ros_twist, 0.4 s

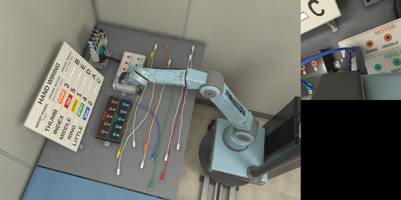R 766 -61 59, 64 -12 -76, -18 -98 0, 10. Base. Camera 468 594 1296, 9 -43 -90, -97 -23 1

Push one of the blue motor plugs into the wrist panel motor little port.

twist: {linear: {x: -0.001, y: 0.000, z: 0.008}, angular: {x: 0.00, y: 0.00, z: 0.00}}
gripper: {position: 0.000}
cmd_vel: {linear: {x: 0.000, y: 0.000}, angular: {z: 0.000}}
